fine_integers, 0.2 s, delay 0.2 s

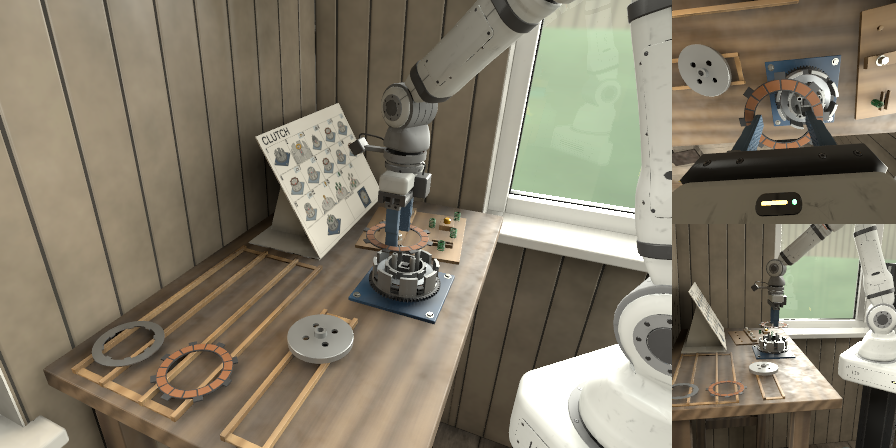R 191 -404 149, 1 0 -100, -71 -70 -1, 61. Base. Camera 540 220 507, -31 -84 -44, -94 34 1
19087,-40391,14940,-28925,12127,-138,6097,0,0,0

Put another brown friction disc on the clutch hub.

15293,-42966,10024,-28976,12149,-74,6367,-7,-4,3
